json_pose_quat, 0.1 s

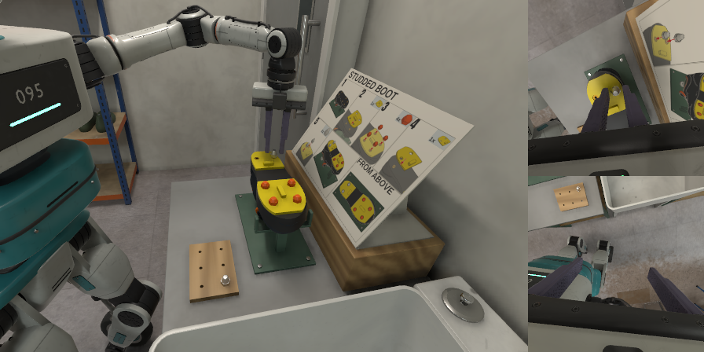R 236 -229 447, 0 0 -100, 0 -100 0, 128. L 518 294 190, 0 0 -100, 100 8 0, 27. Base. Camera 549 -387 536, -7 84 -54, 99 12 6
{"right": {"position": [0.236, -0.229, 0.447], "rotation": [0.000, -1.000, 0.000, 0.000], "gripper": 0.128}, "left": {"position": [0.518, 0.294, 0.190], "rotation": [0.000, 0.678, 0.735, -0.001], "gripper": 0.027}, "base": [0.000, 0.000, 0.000]}

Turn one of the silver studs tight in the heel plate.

{"left": {"position": [0.518, 0.294, 0.191], "rotation": [0.001, 0.488, 0.873, -0.001]}}
